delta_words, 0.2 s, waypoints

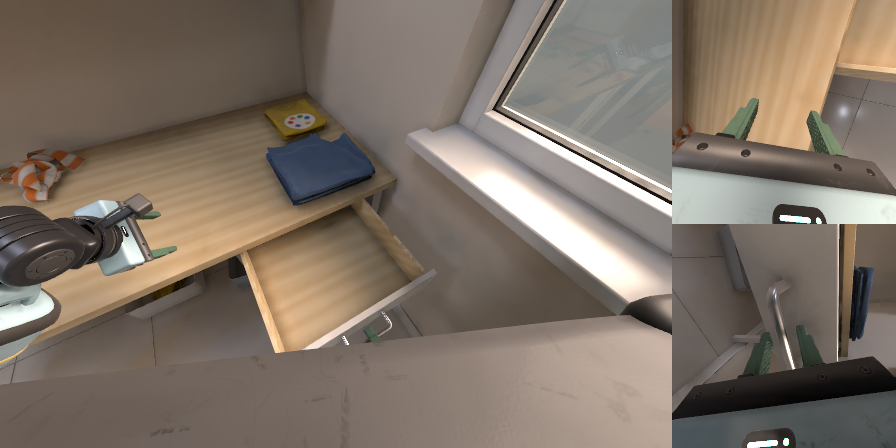R 86 615 94, -44 41 80, -20 -91 36, 35. L -364 388 255, -4 79 61, 41 57 -72, 68. Base. Head -6 54. Camera 1301, 0 81 58, 100 0 0

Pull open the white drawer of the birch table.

R near 1 tipaway 0 open 11 L right 0 tipaway 0 B500500500
